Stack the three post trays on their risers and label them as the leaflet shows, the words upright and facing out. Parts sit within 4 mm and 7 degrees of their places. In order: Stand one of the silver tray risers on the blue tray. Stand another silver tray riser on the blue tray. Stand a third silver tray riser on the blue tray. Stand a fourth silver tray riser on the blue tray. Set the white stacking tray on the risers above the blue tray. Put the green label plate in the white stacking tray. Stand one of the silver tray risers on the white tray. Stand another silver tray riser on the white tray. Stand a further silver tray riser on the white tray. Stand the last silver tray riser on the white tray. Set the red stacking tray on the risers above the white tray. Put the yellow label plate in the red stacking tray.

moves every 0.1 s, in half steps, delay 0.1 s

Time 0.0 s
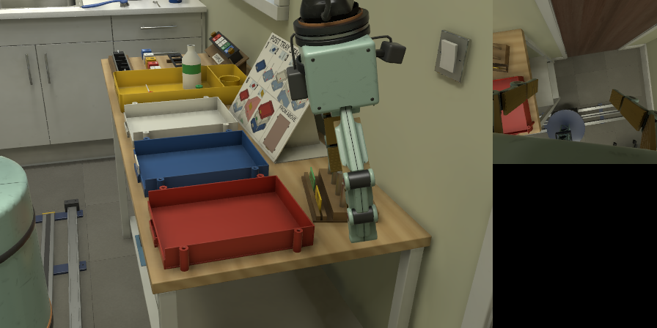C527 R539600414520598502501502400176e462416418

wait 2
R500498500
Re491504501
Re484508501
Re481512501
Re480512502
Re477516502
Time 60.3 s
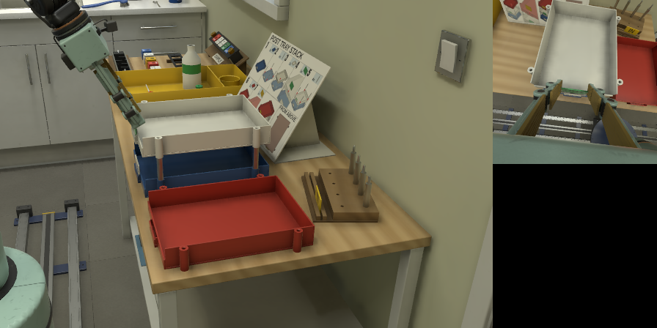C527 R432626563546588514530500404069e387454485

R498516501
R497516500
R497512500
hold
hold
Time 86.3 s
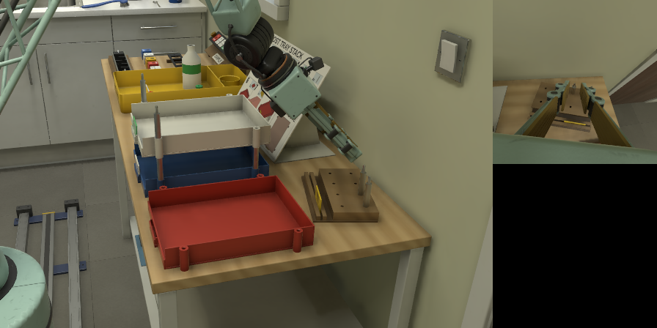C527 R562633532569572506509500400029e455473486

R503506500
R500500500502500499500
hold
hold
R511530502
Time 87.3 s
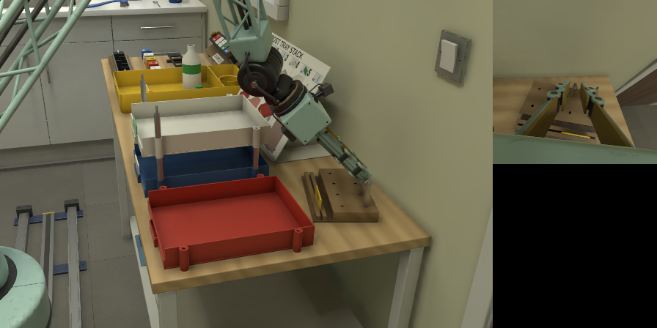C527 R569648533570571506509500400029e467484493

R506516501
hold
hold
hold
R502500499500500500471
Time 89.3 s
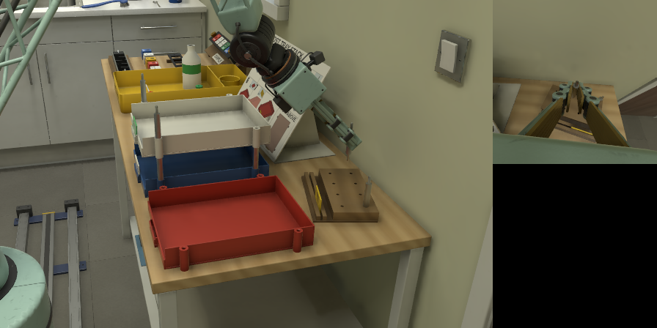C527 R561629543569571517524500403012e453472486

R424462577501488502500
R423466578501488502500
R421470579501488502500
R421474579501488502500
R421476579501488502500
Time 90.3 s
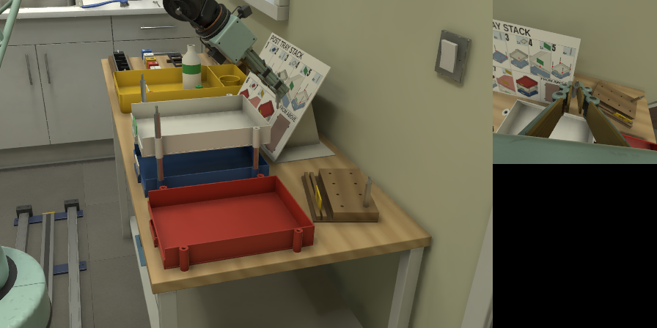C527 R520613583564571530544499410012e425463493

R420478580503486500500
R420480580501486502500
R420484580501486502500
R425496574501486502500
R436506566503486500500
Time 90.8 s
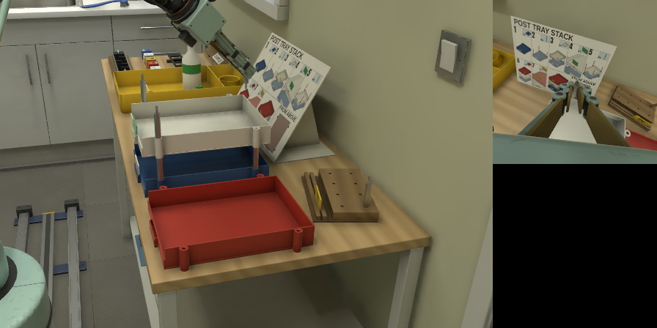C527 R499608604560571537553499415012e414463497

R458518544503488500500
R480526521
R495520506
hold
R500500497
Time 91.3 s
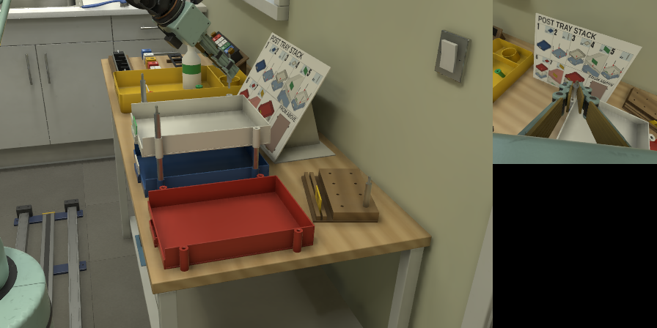C527 R489611614558570542559499419012e412466503

hold
hold
hold
R501512502498500501500
R501524502
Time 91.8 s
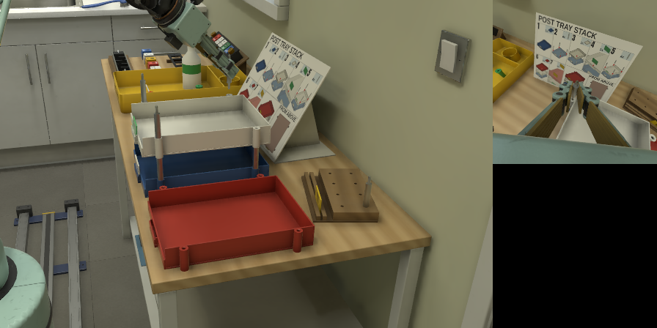C527 R489612614557571542559500420012e412466503

R503530500
R500528500
R500528500
R501530502
R500518500
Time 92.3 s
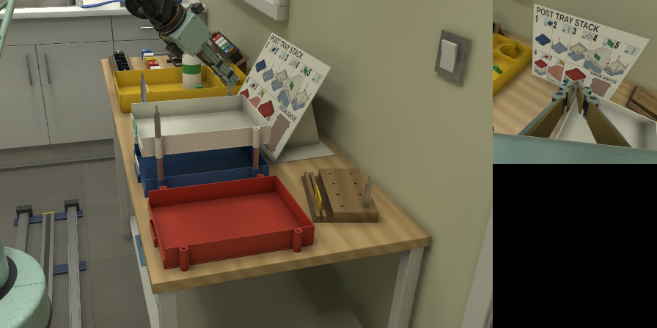C527 R489619614557571542559500420012e414469507

hold
hold
hold
R500500500500500500517
hold
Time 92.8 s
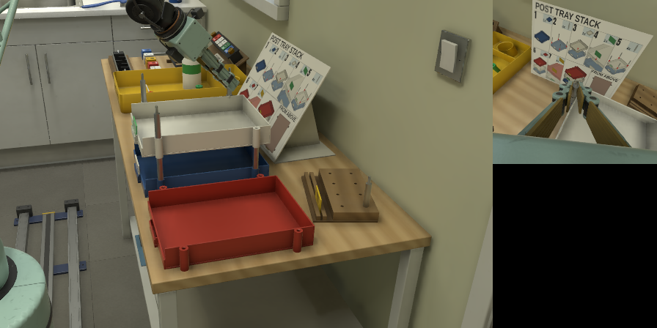C527 R489621614557571541559500420012e414469509

hold
hold
hold
hold
hold
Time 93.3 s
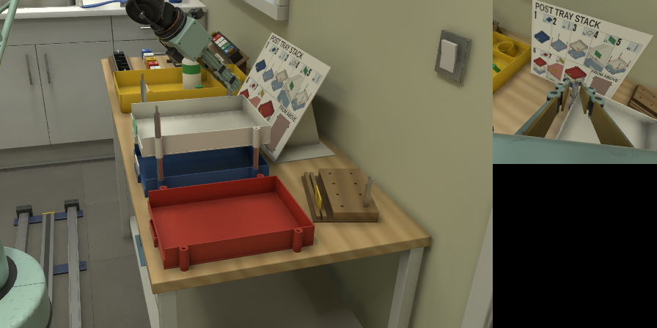C527 R489621614557571542559500420030e414470509

hold
R500472500500502500500
R500440500500504500500
R499408498500508500500
R500400497498510501500
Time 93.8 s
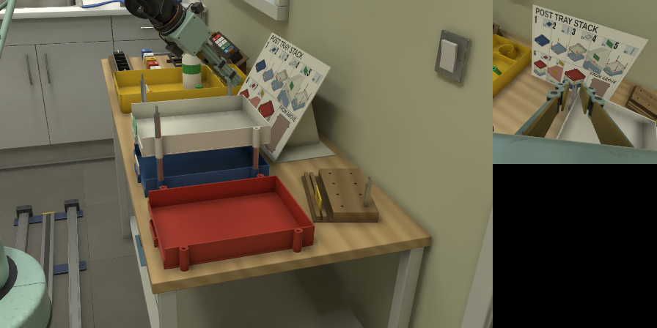C527 R489617614557571541559500419030e413467506

R513402484498514501500
R528416463500516500500
R549462441500516500500
R563506422500516500500
R573536415500516500500
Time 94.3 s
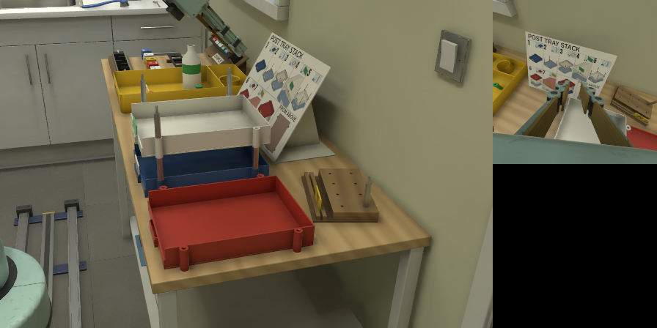C527 R494594607561572534549500413030e409460493

R571540414500514500500
R567538411499514498500
R569538410499514498500
R569538413499516498500
R570540412497516500500
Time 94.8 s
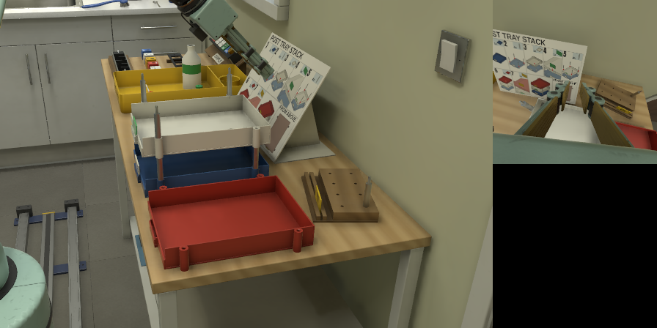C527 R512603585564572527538501408030e417459488

R569540413497514500500
R570540412497514500500
R569540413497516500500
R569538413497516500500
R569536413499514498500
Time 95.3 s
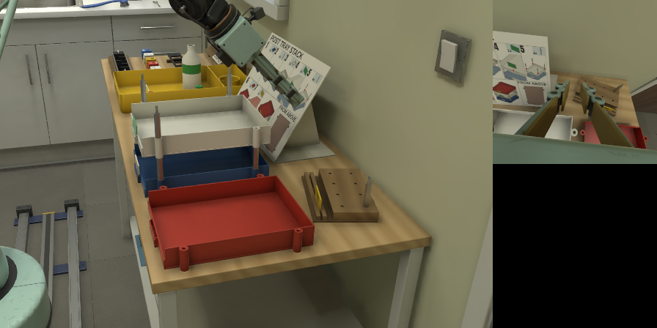C527 R531613562567572519527501404029e428461486

R570538412499514498500
R569540413497516500500
R569538413497516500500
R569538413499514498500
R567538414499514498500
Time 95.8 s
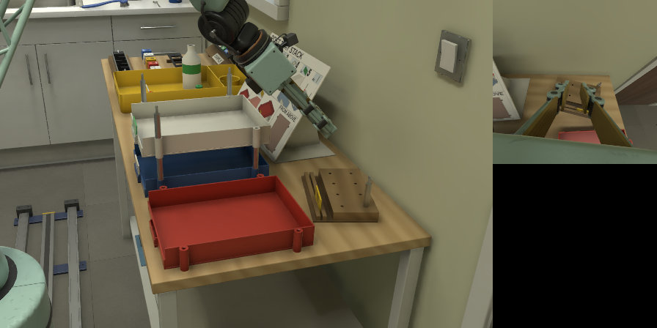C527 R548623539568573511515501401030e442465483

R563536419499514498500
R556536429497512500500
R539534451497508500500
R518530477499506498500
R505520494
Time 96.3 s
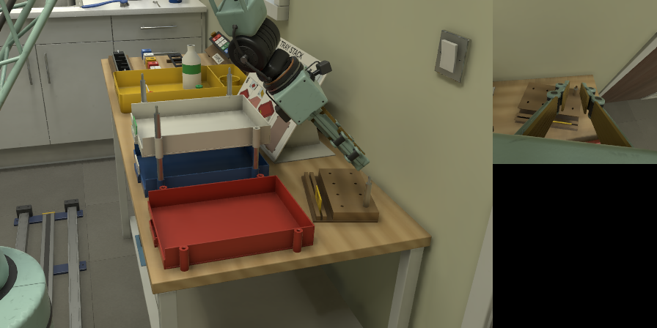C527 R564633520568573504506500400030e456470479

hold
hold
hold
R511530502
R523558501
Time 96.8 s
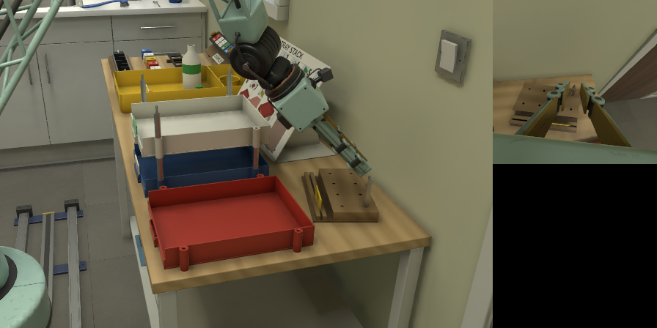C527 R564635519569572503504500400030e458472481

R531580503
R528572502500500500500
R519556503
R514538502
R506514501
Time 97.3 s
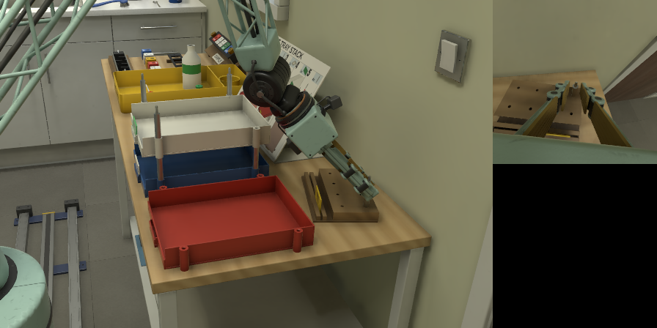C527 R571652519569573502503500400030e471484488

hold
R500500500
hold
hold
hold
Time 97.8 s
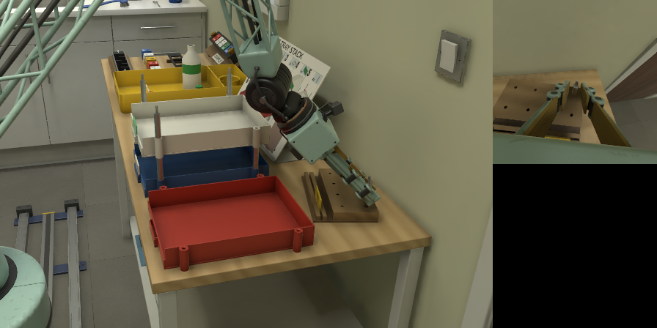C527 R572654519569573502504500400030e472485489

R500500500500500500470
hold
hold
hold
hold
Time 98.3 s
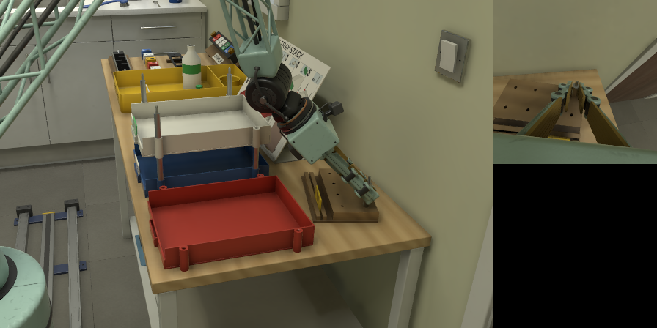C527 R571654519569573502504500400017e472485489

hold
R500486500
R500464500
R487442506500496500500
R470432516500490500500
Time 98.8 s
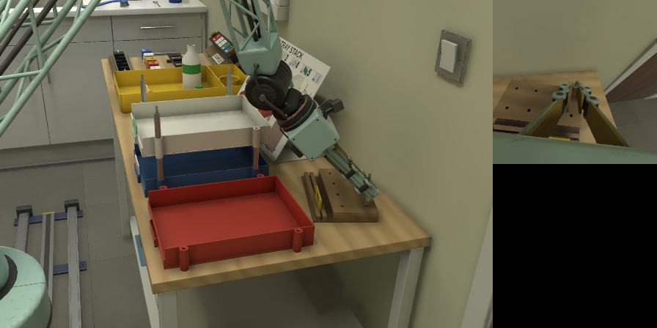C527 R571651519569572502504500400012e470483487

R445434529500488500500
R424440538500488500500
R413446546500488500500
R408450550500488503500
R406452551500488503500
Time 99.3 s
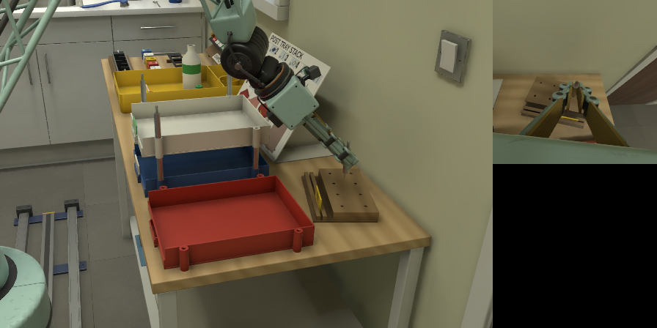C527 R559635526569572509512500401012e453471483

R408452550500486503500
R408452550501486502500
R408450550501486502500
R408450550500486503500
R406452551500486503500
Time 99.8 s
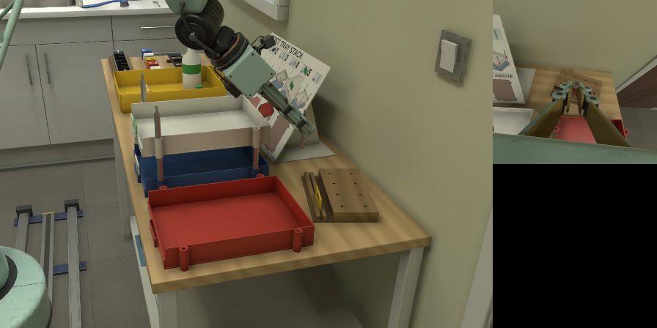C527 R532621540568572517525500403012e432460480

R411454550501486502500
R416460547501488502500
R433474537502490503500
R457498525501492504500
R478510513500494503500
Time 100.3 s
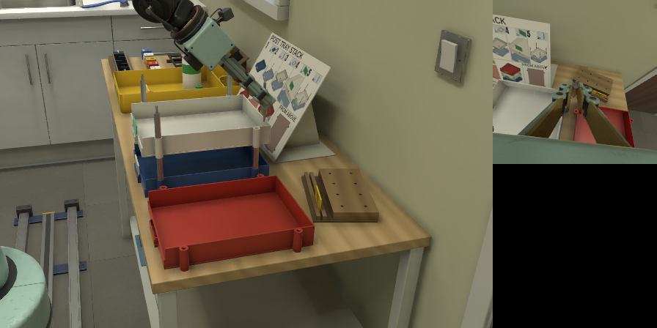C527 R510610552566572524534499406012e416454475

R492508506501496502500
hold
hold
hold
hold
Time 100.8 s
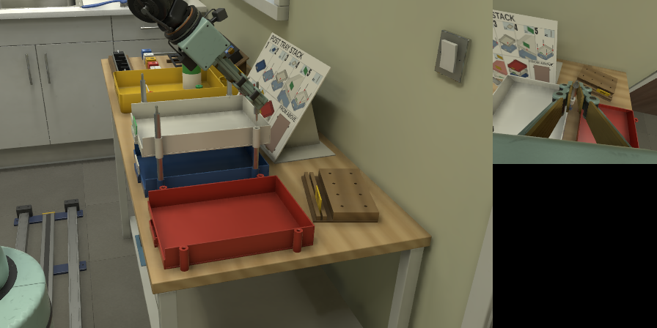C527 R507611554564573526537500407012e415454475

R503514500
R503528500
R503534500
R500528500
R500528500
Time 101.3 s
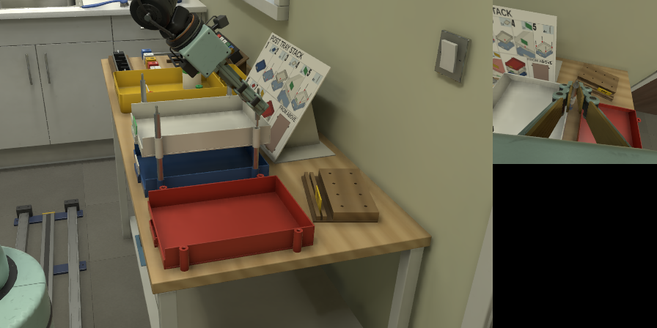C527 R508616554564573526537500407012e418456478

R500530500
R499518498
hold
hold
hold
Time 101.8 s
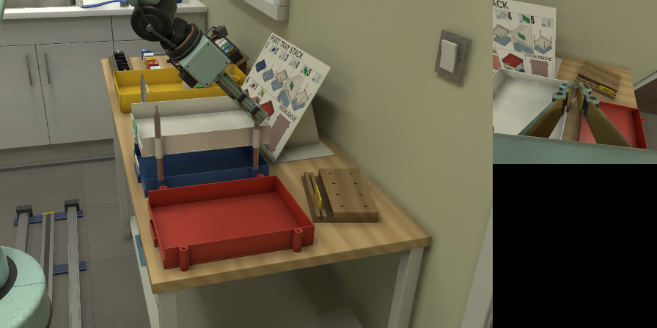C527 R508621554564572526537500407012e420458482

hold
R500502500500500500518
hold
hold
hold
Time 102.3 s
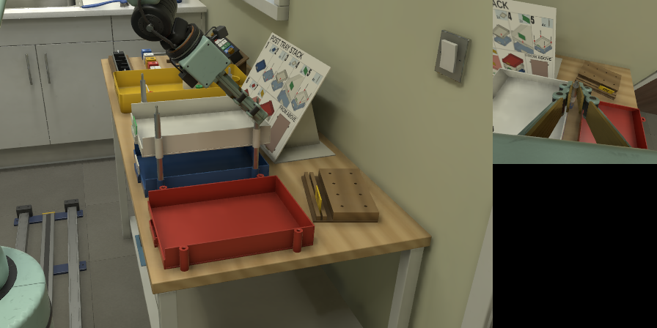C527 R508621554564572526537501407012e420458482

hold
hold
hold
hold
R500476500
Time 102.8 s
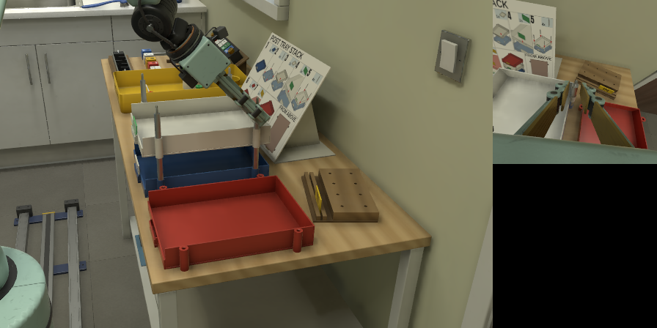C527 R508621554564573526537500407030e420458482

R500450500
R499432498
R501432502
R501434502
R500440500
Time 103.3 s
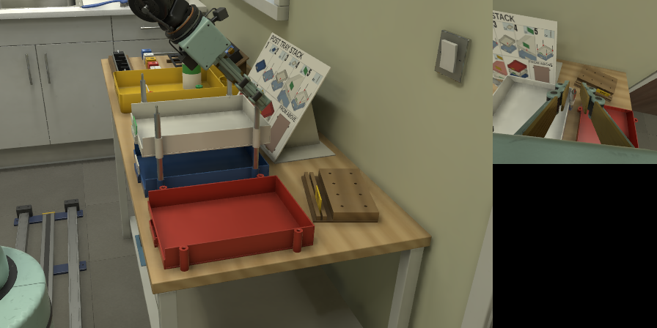C527 R508609554564573526537500407030e414453473

R500454500
R502470499
R500486500
hold
R501500502
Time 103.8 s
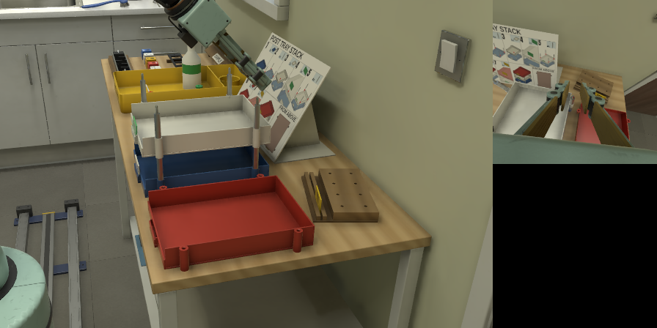C527 R508599554564573526537500407030e409450466

hold
hold
hold
B498500500
B493500500
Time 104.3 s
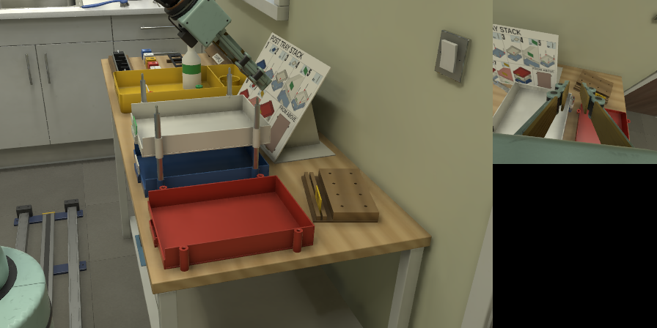C527 R508598554564573526537500407030e409450466

B485500500
B476499500
B467499499
B460499499
B454499499
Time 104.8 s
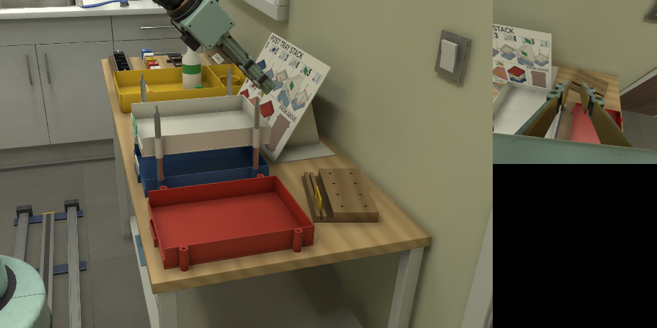C527 R511599545564573525537500407030e412450457

B448499500
B443499499
B438498499
B434498499
B432498499
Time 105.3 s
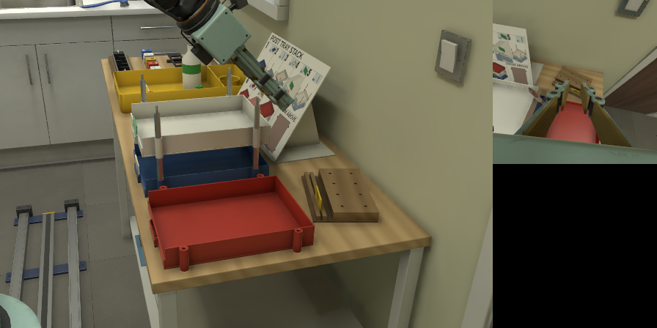C527 R519598518564573525537500407030e421450431

B430498499
B430498499
B431498499
B433498499
B437498499
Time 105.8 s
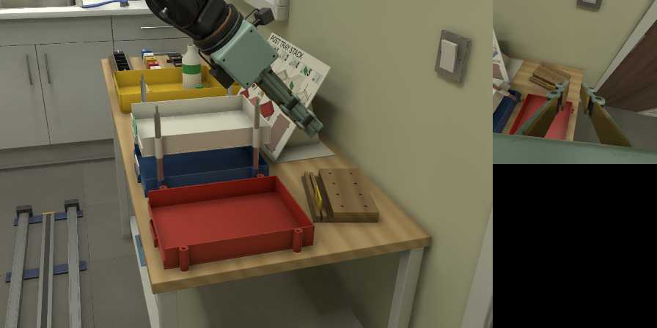C527 R531598483564573525536500407030e432450396

B440498500
B444499500
B450499499
B456498499
B463498499
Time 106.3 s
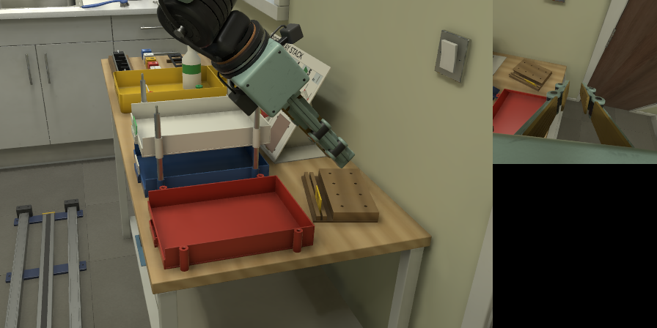C527 R540598454564572525536501407030e440450366

B470499500
B479500500
B487500500
R498500501
hold
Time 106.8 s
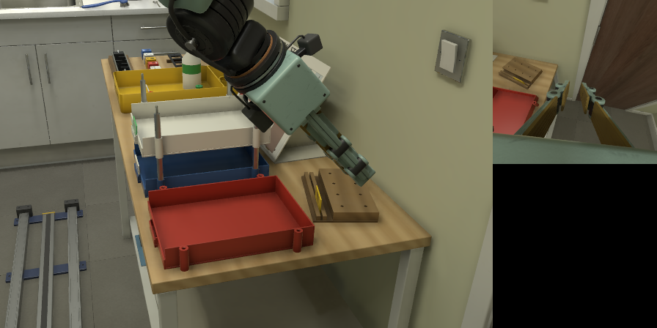C527 R544598440564573526536501407030e445450353

hold
hold
hold
R497500502
R477504516
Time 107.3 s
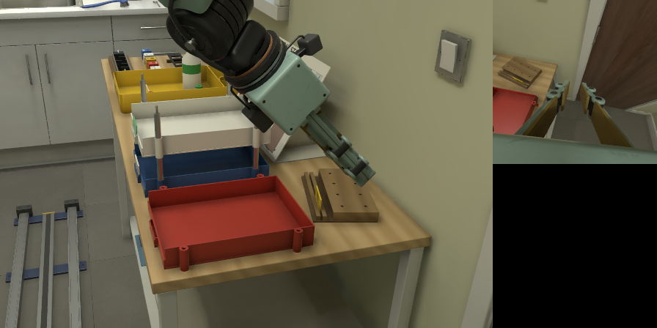C527 R544598440564573525536500407030e445450353

R452512533500502497500
R434532549500504497500
R426554554
R422566557500502500500
R422568557502502499500
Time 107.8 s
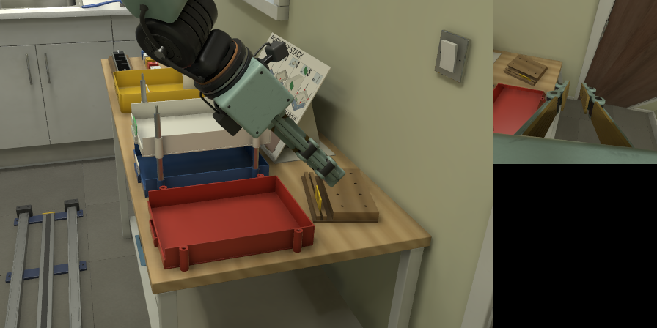C527 R532604449566572524534500406030e443452362

R424568555502502499500
R426570554
R426570554500500500500
R429572552500500500500
R431578551501502502500
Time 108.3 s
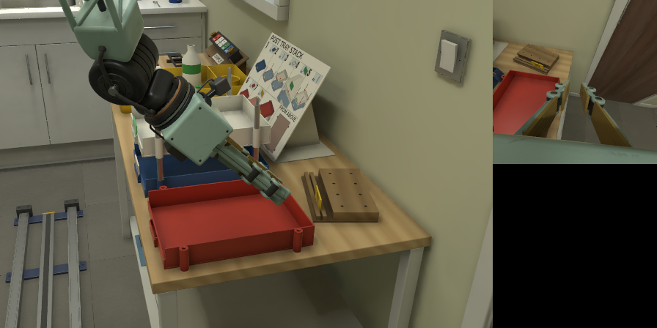C527 R514621462568570523532500405030e438462386

R434580546501502502500
R447582539
R459576529500500500500
R478560518
R489542508
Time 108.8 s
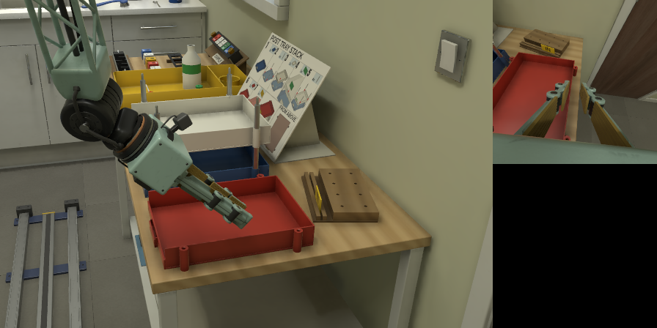C527 R497643474569569520529499404030e432476410

R500520500502498503500
hold
hold
hold
hold
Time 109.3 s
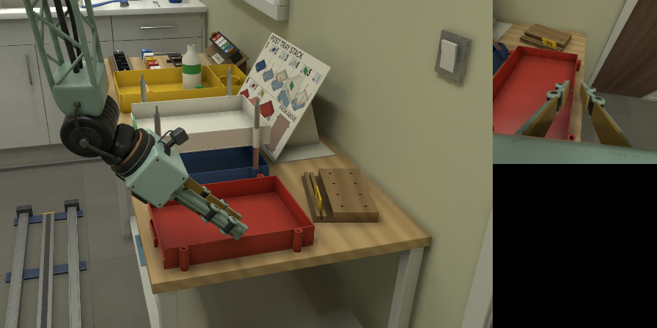C527 R496648475569569522530500405030e432480415

R507522503500500500488
R516544506
R521556510
R520548508
R513538505
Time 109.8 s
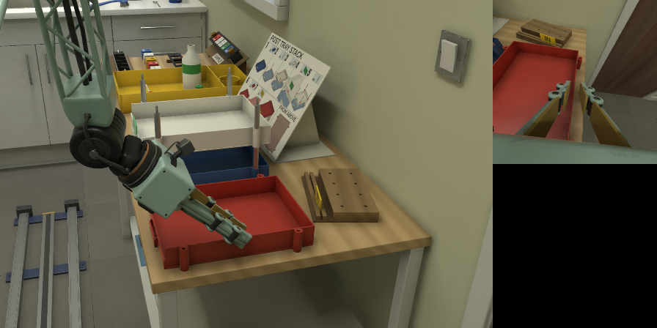C527 R499656476569569521530500404019e434485421

R511528502
hold
R503504500
hold
hold
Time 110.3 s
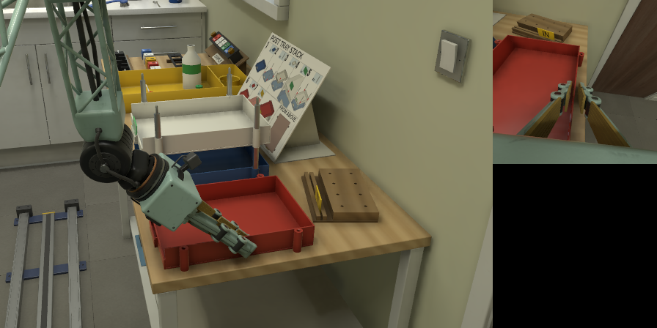C527 R501662477569569521530500405018e437490426

R497500500500500500482
hold
R500500500
hold
hold
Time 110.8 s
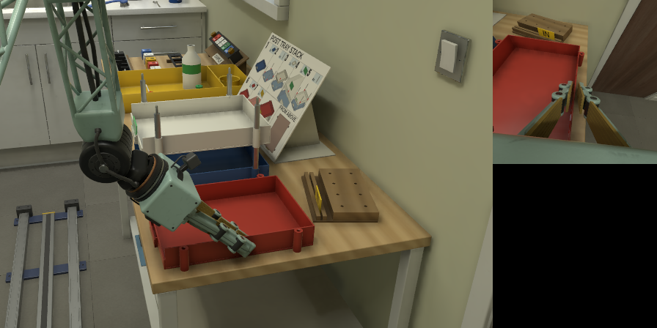C527 R501662477569569522530500405014e437490426

hold
hold
hold
R500486500
R500462497
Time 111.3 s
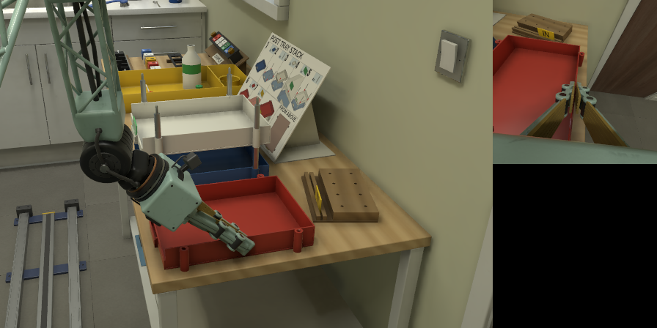C527 R501662477569569522530500405002e437490426

R501432494
R501406492
R502390486
R504384485
R505386487
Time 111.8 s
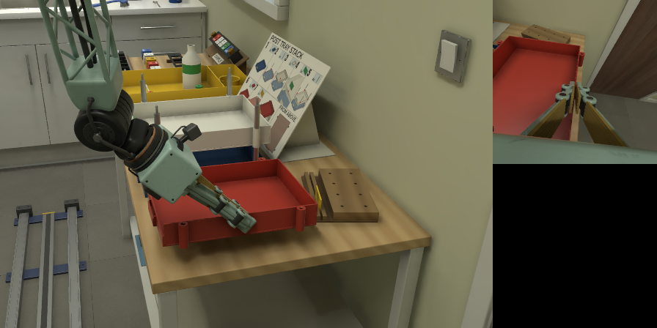C527 R501644475568570521530498405002e435477411

R505388487
R505388487506502498500
R505388487
R505390494
R500392507
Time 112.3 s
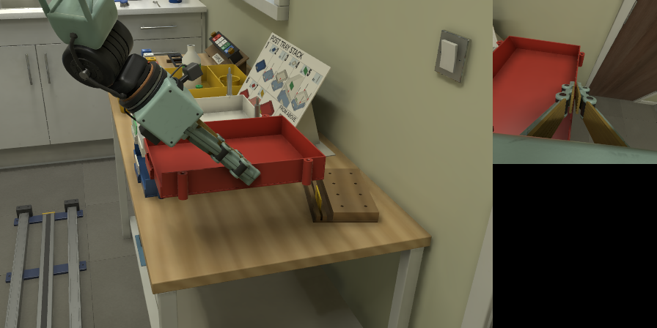C527 R502615471568570521530499405002e432460385

R491406533
R480428565506500498500
R474456592
R468480605
R467492606
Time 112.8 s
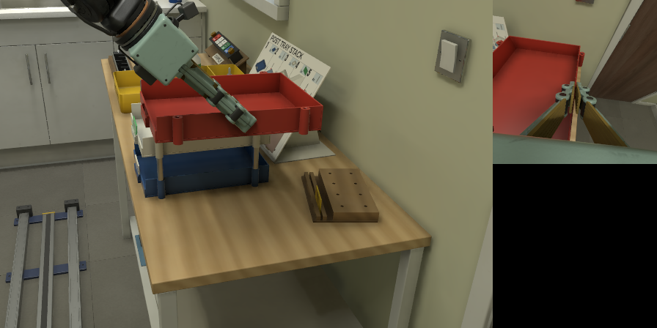C527 R499594482568571520529499404002e428457377

R467496606
R468494605
R470494607
R470494607
R467494606509496499500
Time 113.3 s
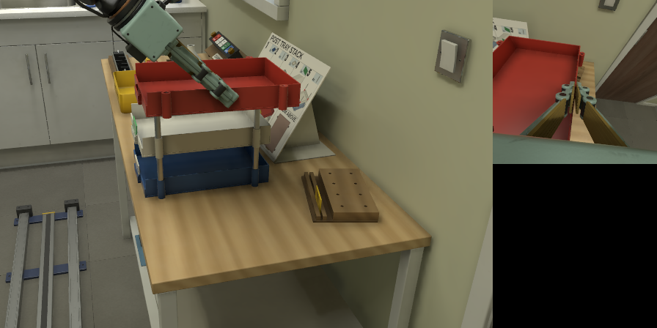C527 R490593510568570519529498404002e425466397

R467494606
R470494607
R470496601
R472498593509496499500
R480504570
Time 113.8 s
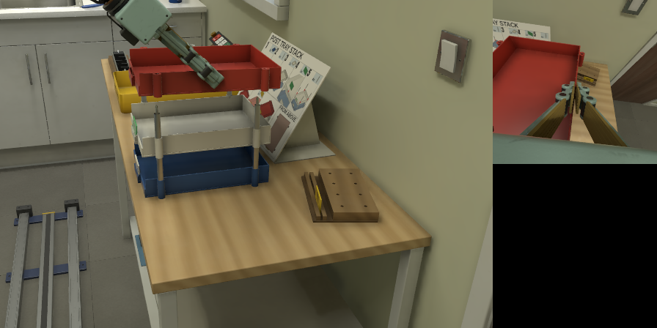C527 R482593537568571519529499404002e421479415

R490514541
R499516516
R501508502
hold
hold
